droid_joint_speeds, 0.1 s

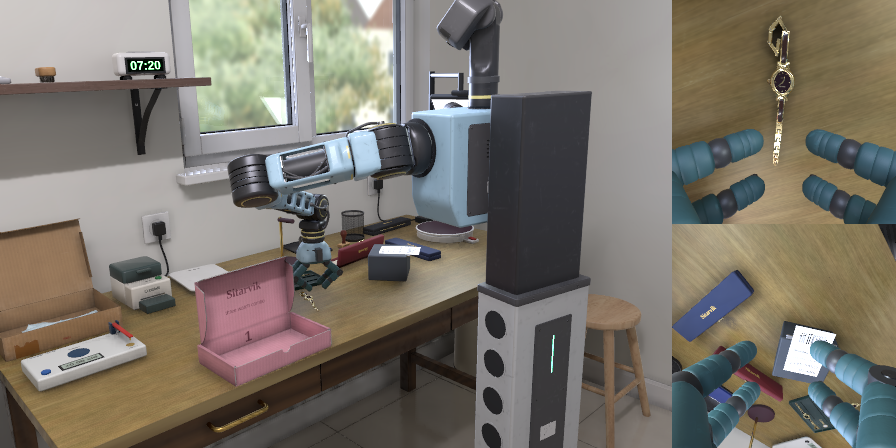R joints 70 60 -62 126 -97 92 91, 424 -181 241, 17 14 -97, -87 50 -8, 39, tips 19 -28 131, 19 27 131, -19 28 131, -19 -28 131. L joints 71 64 -100 117 -111 70 -41, 382 249 40, 0 1 -100, -15 -99 -1, 26, tips 19 21 109, 19 -21 109, -19 -21 109, -19 21 109. Torso joints 688. Base. Camera -914 927 584, 84 -48 -25, -51 -86 -3

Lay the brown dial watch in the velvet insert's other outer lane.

[0.00, 0.00, 0.00, 0.00, 0.00, 0.00, 0.00, 0.64, 0.000, 0.000, 0.000, 0.000, 0.000, 0.000, 0.000, 0.000, 0.000, 0.000, 0.000, 0.000, -0.07, -0.02, -0.06, -0.09, -0.07, -0.12, -0.21, 0.77, 0.000, 0.000, 0.000, 0.000, 0.000, 0.000, 0.000, 0.000, 0.000, 0.000, -0.011, -0.009, -0.001, 0.000, 0.000, 0.00]
